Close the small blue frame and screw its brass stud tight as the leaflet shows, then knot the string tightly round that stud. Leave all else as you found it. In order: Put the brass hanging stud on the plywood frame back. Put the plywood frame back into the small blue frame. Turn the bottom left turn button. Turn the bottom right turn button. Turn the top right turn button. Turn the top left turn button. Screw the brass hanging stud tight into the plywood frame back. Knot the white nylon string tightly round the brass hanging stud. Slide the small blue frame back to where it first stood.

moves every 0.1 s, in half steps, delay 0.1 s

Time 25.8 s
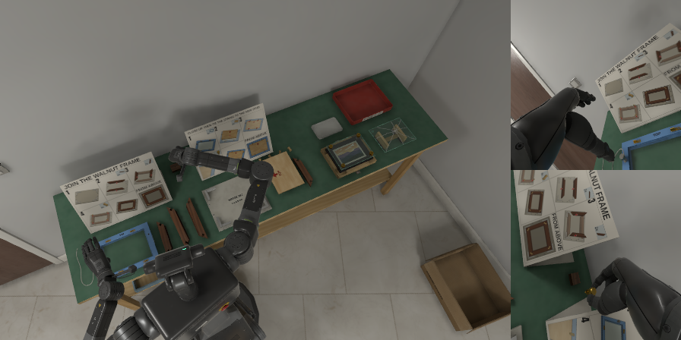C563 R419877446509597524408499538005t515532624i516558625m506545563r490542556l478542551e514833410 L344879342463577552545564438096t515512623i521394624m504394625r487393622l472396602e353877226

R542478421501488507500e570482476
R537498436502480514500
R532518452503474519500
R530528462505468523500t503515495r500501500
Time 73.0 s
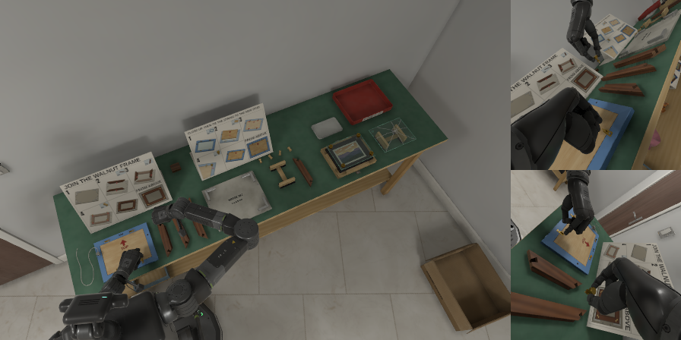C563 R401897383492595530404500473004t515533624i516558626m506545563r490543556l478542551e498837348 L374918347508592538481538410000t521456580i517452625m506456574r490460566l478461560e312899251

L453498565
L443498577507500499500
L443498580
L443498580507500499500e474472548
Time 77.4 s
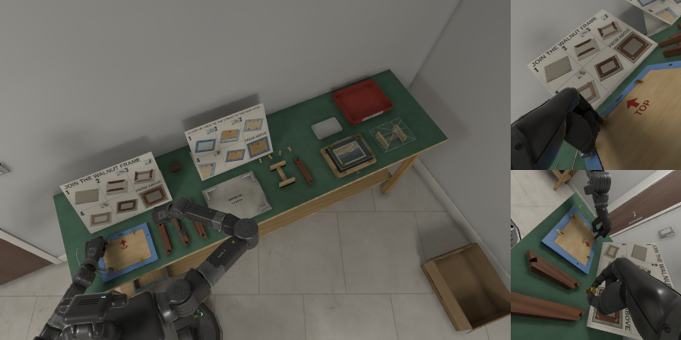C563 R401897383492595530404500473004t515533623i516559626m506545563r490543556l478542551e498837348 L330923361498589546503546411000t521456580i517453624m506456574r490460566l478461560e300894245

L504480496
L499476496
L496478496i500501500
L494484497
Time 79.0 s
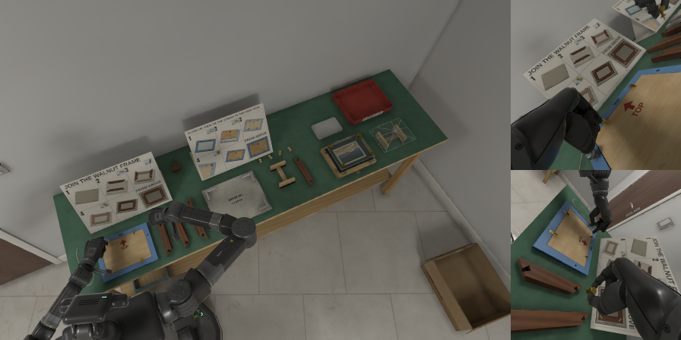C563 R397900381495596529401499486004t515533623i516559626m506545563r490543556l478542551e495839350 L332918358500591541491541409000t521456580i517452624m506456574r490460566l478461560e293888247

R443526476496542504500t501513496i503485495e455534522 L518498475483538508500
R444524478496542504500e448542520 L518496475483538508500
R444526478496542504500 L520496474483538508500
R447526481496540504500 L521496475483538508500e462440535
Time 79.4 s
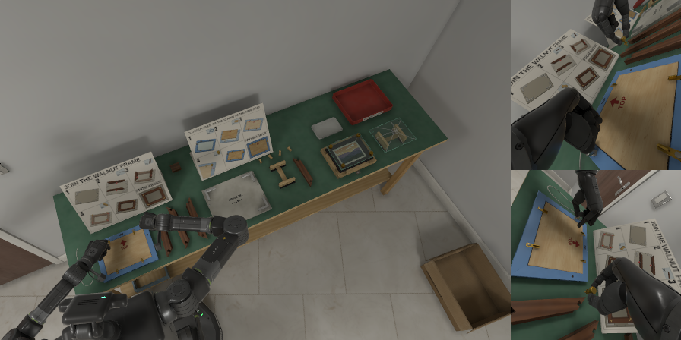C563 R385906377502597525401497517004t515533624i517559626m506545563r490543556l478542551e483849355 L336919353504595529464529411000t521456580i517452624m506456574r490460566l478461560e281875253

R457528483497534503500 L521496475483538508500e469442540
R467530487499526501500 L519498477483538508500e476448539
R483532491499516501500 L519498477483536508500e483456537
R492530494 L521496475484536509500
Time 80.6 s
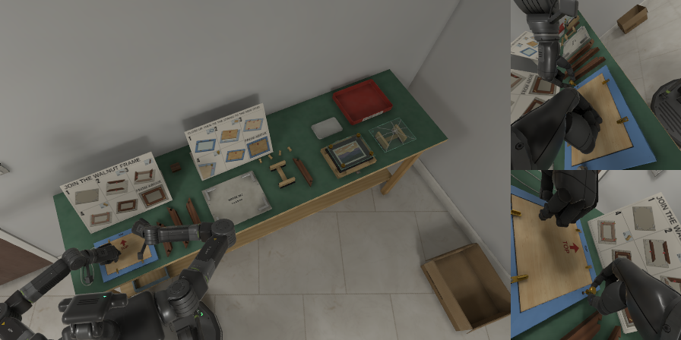C563 R376917374505597522408496539004t515533624i516559626m506545563r490543556l478542551e474860355 L346918340498600499414498448000t521456580i517452624m506456574r490460566l478461560e276858271

hold
hold
L501498499
hold
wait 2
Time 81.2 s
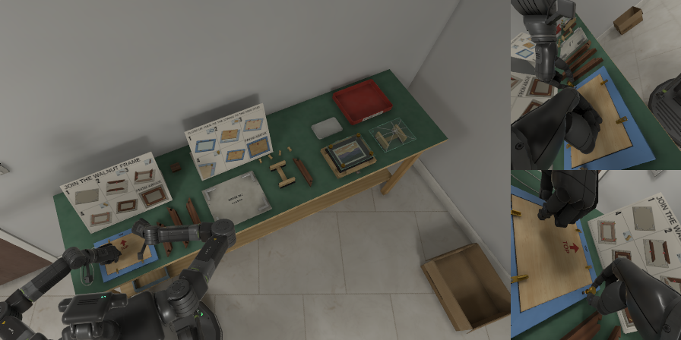C563 R376917374505597522408496539004t517533624i516559626m506545563r490543556l478542551e474860355 L346918340498600498413497450000t521456580i517452624m506456574r490460566l478461560e277858272

hold
hold
Rt500513496 L503498497
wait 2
L500498497
hold
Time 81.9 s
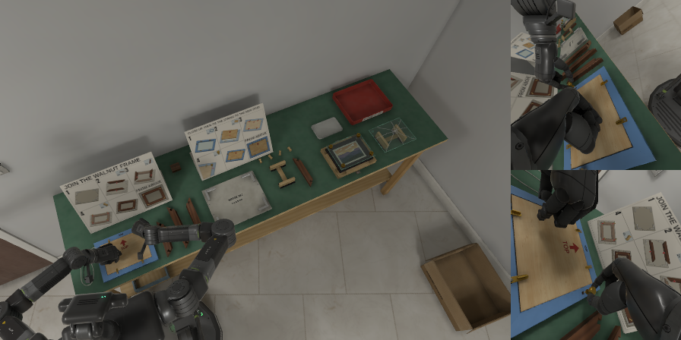C563 R376917374505597522408496539004t516533624i516559626m506545563r490543556l478542551e474860355 L347918340498600498413497450000t521456580i517452624m506456574r490460566l478461560e277858272

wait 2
R501500499
R501500499503500500500
R501502499
R501502499
R501506499
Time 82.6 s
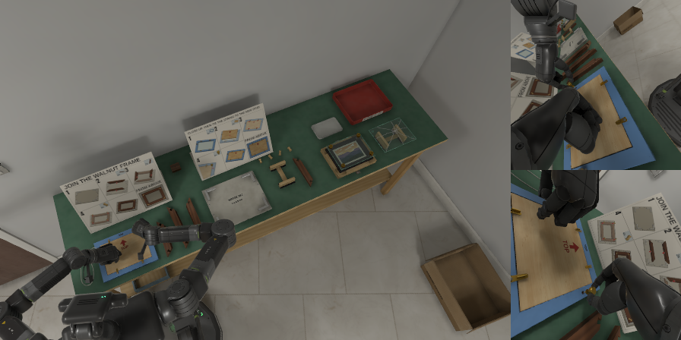C563 R376917374505597523408496539004t516533624i516559626m506545563r490543556l478542551e475860355 L347918340498600498413497450000t521456580i517452624m506456574r490460566l478461560e277858272

R501506499
R500508497
R500508497
R500508497
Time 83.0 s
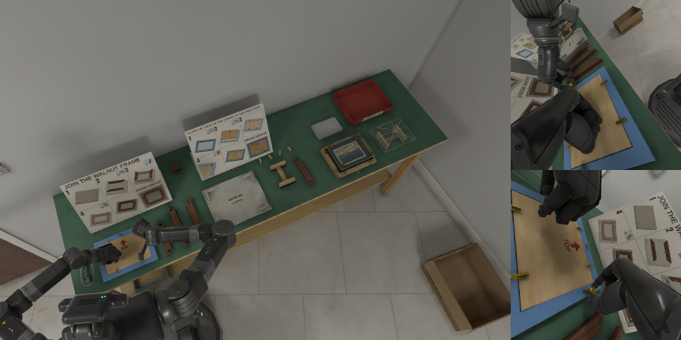C563 R377919374505597523408496539004t516533624i516559626m506545563r490543556l478542551e475861355 L347918340498600498414497450000t521456580i517452624m506456574r490460566l478461560e277858272

hold
hold
hold
Lt500500502i500497501
Lt499501516i498483504
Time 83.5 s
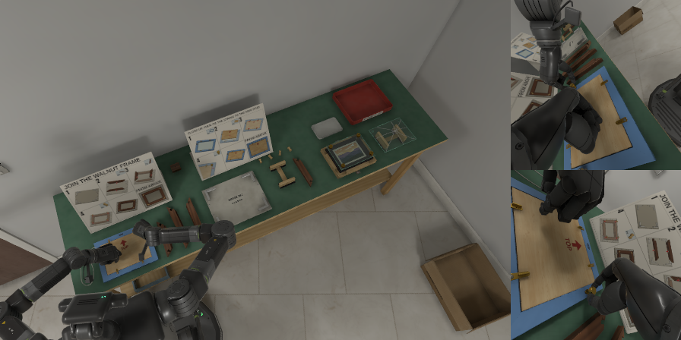C563 R377920374505597523408496539004t516533624i516559626m506545563r490543556l478542551e474861354 L347918340498600498414497450000t521456580i517452624m506456574r490460566l478461560e277858272

Lt497517537i497463504
Rt500513496 Lt495545540i498455500
Lt496550524i500461495l501500500
Lt498537505
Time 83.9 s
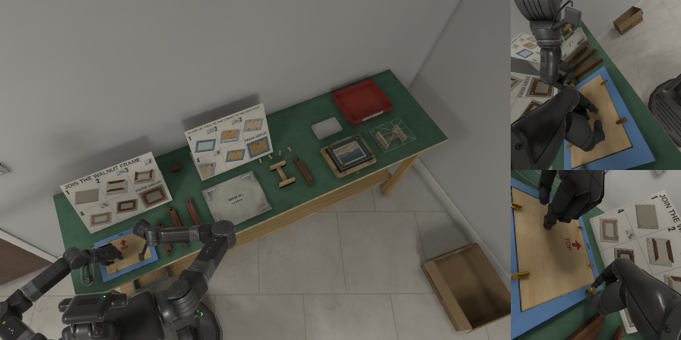C563 R377920374505597523408496539004t516533624i516559626m506545563r490543556l478542551e474861354 L347918340498600498414497450022t518474619i515418629m506456574r490460566l478461560e277858272

Lt499517498
hold
hold
Rt500507498i502492497 L500502497
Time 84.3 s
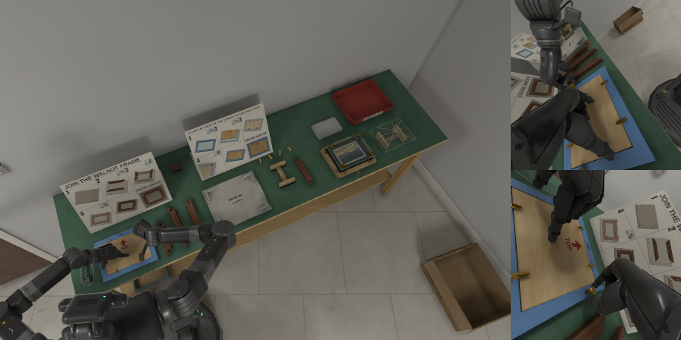C563 R377920374505597523408496539004t516533624i516559626m506545563r490543556l478542551e474861354 L347918340498600498414497450070t515511623i515397625m506456574r490460566l479461560e277858272

Rt500499500i500499500 L500504497
Ri500501500 L501508499
Rt500499500i500501500 L501510499
Rt500498500i500502500 L501514499
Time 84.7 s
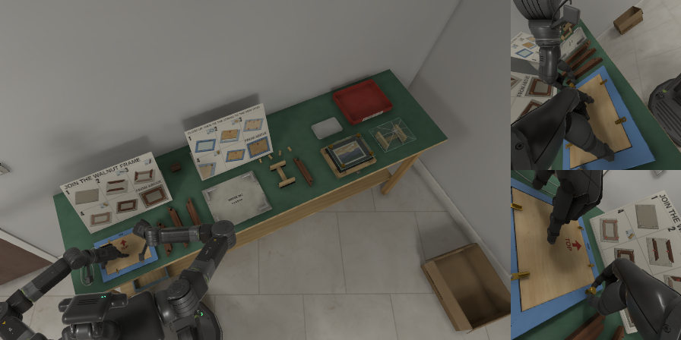C563 R377920374505597523408496539006t515531624i516560626m506545563r490543556l478542551e474861354 L347919340498600498414497450070t515512623i515397624m506456574r490460566l479461560e277859272

Rt500497500i499502500 L500512497
R500496500499500501500t500491500i499510499m500498503r500498503l500498503 L500510497
R500492500496500501500i500510499m500499504r500499503l500499503 L500510497
R501486501491500502500t500495500m500499507r500498507l500499503 L500510497
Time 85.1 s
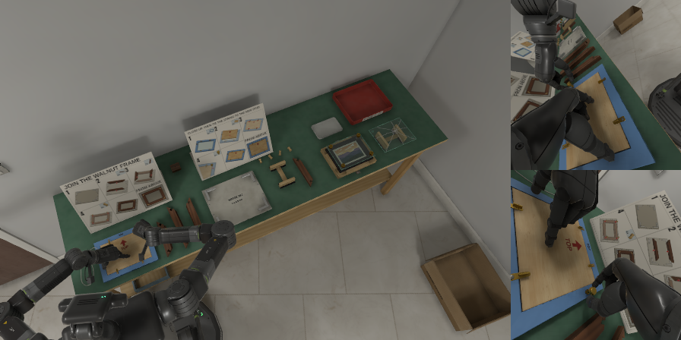C563 R376920374505597523408496539012t515527624i515564626m506544564r490543557l478542551e475861354 L347922340498600498414497450070t515512623i515397624m506456574r490460566l479461560e278860271

R501482501484500504500i500502500m500500506r500499505l501498504 L501508499
R501478501481500503500m500500506r500500504 L501508499
R501476501481500503500m500500504r500500502l501499503 L500508497
R500476503481500503500r500500502 L500512497i500497499
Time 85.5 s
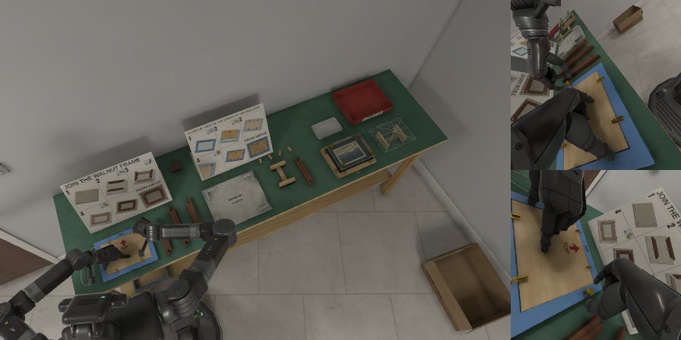C563 R376917374503599513408498539020t515522624i515571625m507543572r490541564l479539557e476857356 L347924340498600499413498450070t515512623i515397624m506456574r490460566l479461560e278861271

R500478503481500503500l500500502 L500514497
R500480503484500504500r500499501 L500514497i500497499
R501486501489500502500 L499516499
R501492501 Li501497499
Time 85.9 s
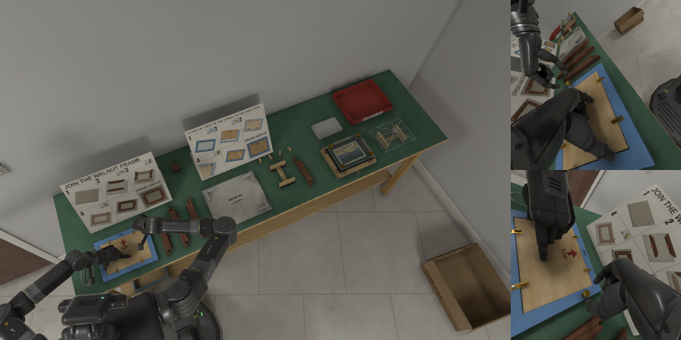C563 R376913374500600502408500539020t515522624i515571625m507543574r490540566l478539559e476855357 L347924340499600500413499450071t515512623i515395624m506456574r490460566l479461560e278862271

Li501497499
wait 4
R501500501
hold
hold
Rt500499501i500502501
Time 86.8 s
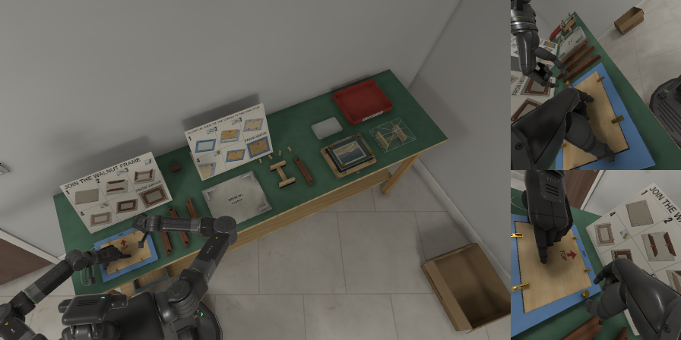C563 R376912374500600500408500539021t515522624i515572626m507543574r490540566l478539559e476854357 L347924340499600500414499450072t515513623i515394624m506456574r490460566l479461560e278862271

Rt499492502i499510502 Lt499498500
Rt500480502i500520501
Rt500474500i500527498
Rt501475497i501523496 L500514497
R501500501t500485497
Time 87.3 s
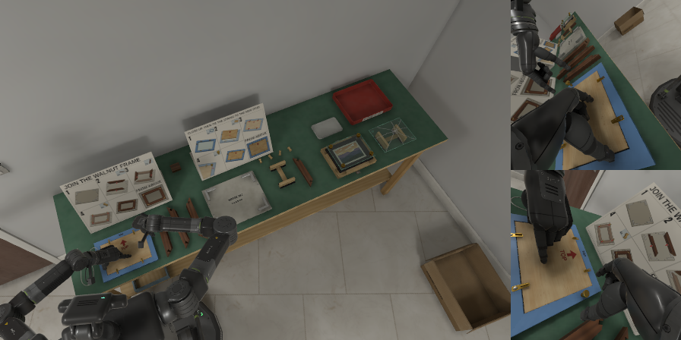C563 R376912374500600500408500539058t515498626i515598626m506543574r490540566l478539559e476854357 L347924340499600500414499450072t515513622i515394623m506456574r490460566l479461560e278862271

Lt499497500
Ri500503499
Lt500495501i501499500
hold
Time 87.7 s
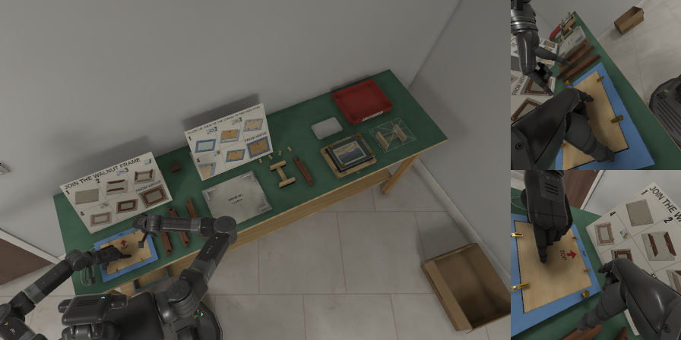C563 R376913374500600500408500539071t515488623i515604624m506543574r490540566l478539559e476854357 L347924340499600499414499450072t515512622i515393623m506456574r490460566l479461560e278862271

Li501500500
Li500501500
hold
hold
Li500502501
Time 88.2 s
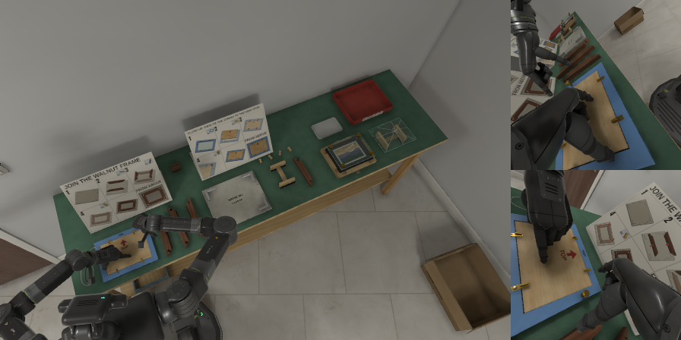C563 R377913374500600500408500539072t515488623i515605624m506543574r490540566l478539559e476854357 L347924340499600500413499450073t515512622i515393623m506456574r490460566l479461560e278862271

Lt499495501
hold
Li500503501
Li501503501
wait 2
Li501503501
hold
Li501505501
Li501506501
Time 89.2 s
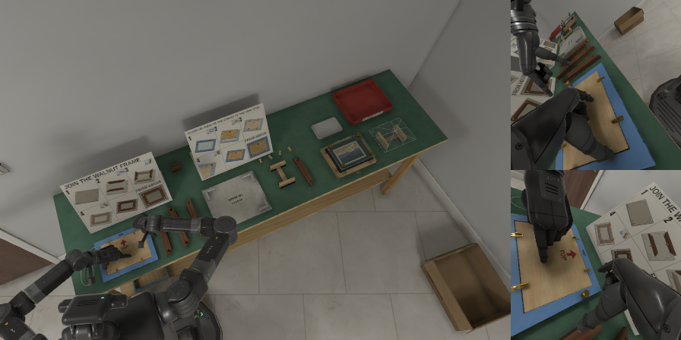C563 R377913374500600500408500539072t515488623i515605624m506543574r490540566l478539559e476854357 L347924340499600500414499450071t515512622i515394623m506456574r490460566l479461560e278862271

Lt500495501i501507502
Li501509503
Li501511503
Li501513504
Lt500496501i501514504
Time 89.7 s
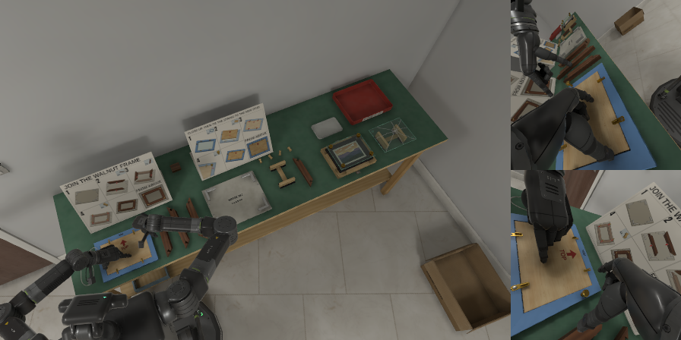C563 R377913374500600500408500539072t515488623i515605624m506543574r490540566l478539559e476854357 L348924340499600500413499450070t515511622i515395623m506456574r490460566l479461560e278862271

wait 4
Li500512503
hold
hold
Lt501497501
R499500499500496500500t500510502i500495502
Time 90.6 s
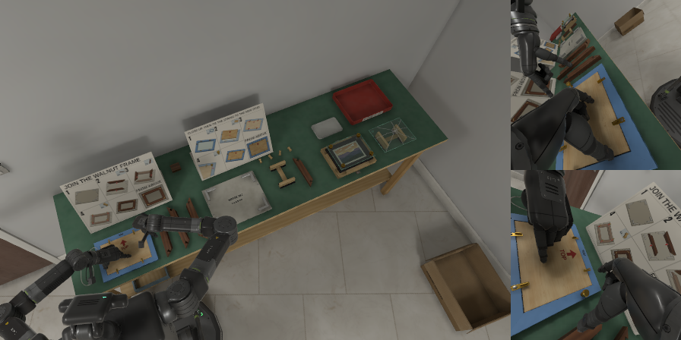C563 R377913374500600500408500539072t515488623i515605624m506543574r490540566l478539559e476854357 L348924340500600500413500450068t515510623i515397625m506456574r490460566l479461560e278862271

R497500500500492500500t500516501i500489501 L495518494
R497502500500484500500t500515498i500489501 L495520494t501497500i501511502
R499502499500476500500t500510494i500489496 L493522493
R500504500500470500500t500509487i499488488 L493524493
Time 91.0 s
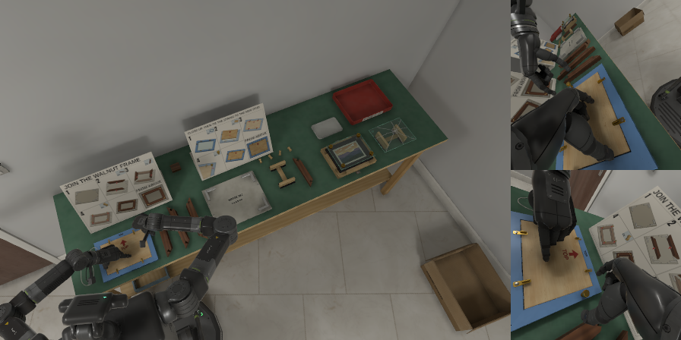C563 R376913374500600500405500532049t515505623i515593625m506543574r490540566l478539559e476854357 L348924340500600500413500450069t515511623i515397624m506456574r490460566l479461560e278862271

R500506500499464499500t501510485i501487483e493484510 L495526494t501496501
R499506501499462499500t501511488i501489487 L495528494
R497506500500462500500t501513494i501490494 Li501512503
R499506501500462500500i501490499
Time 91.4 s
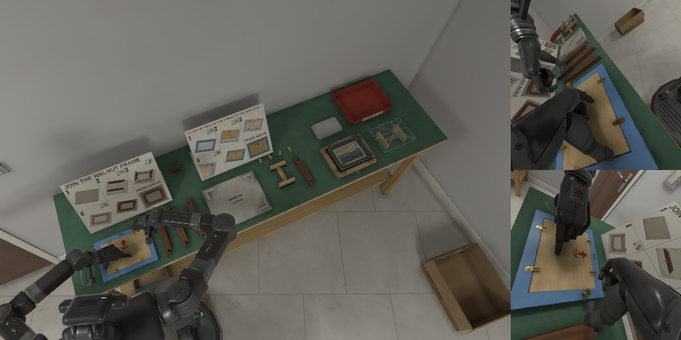C563 R377914374501600500400501509027t516518607i516576608m506543574r490540566l478539559e475851359 L348924340500600500413500450069t515511622i515397624m506456574r490460566l479461560e278862271

R499506501500462500500t500503500i500499500
R499506501500460500500t500504499i501495498m500500498r500501498l501501499
R497506500500460500500t500498500i500496500m500500501r500500501l500500501 Lt501496501
R497506500500462500500t501501500r500500501l500500501
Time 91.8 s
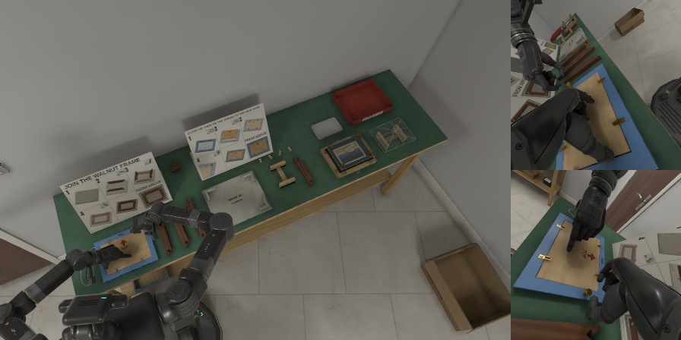C563 R377916374501600500401501483015t516526606i517568607m507543573r490540565l479539559e473851360 L348924340500600500413500450069t515511622i515397624m506456574r490460566l479461560e278862271

R497506500500462500500t501502501i500498501
R500508500500462500500e474502507
R500508500500460500500t500504498i501494498m500500499r500500499l500500499
R499506501500462500500t501510496i502489495m500500497r500500497l501500497 Li501511503
